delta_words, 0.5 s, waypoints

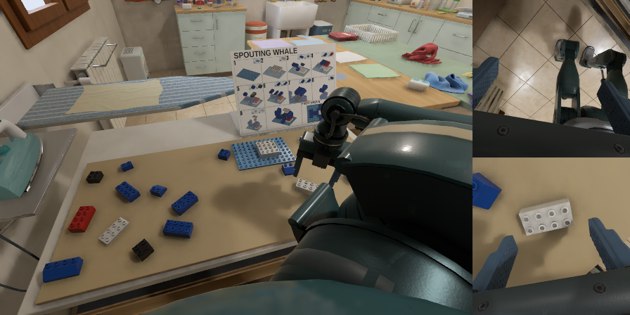R 204 417 376, -1 100 0, 90 1 -45, 79. L -391 186 -91, 0 100 0, 71 0 71, 110. Base. Head -45 43. Camera 1311, 0 68 74, 100 0 0

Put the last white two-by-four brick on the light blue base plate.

R left 3 down 33 away 6 ccw 1 close 8 B500500500
